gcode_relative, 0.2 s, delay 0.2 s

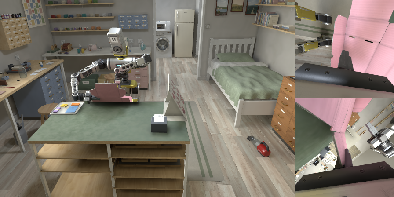R 490 -183 914, -2 99 -13, -87 5 48, 3. L 340 -5 923, 1 2 -100, 99 -11 1, 0. Base. Camera 2217 257 1704, -91 0 -42, 2 100 -3

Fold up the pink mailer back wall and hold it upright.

T1 G91 G1 X-4.7 Y0.0 Z-11.6 A-0.5 B-8.0 C0.3 S0.0
T2 G91 G1 X-8.6 Y12.7 Z-1.5 A2.4 B-1.1 C-7.3 S0.0
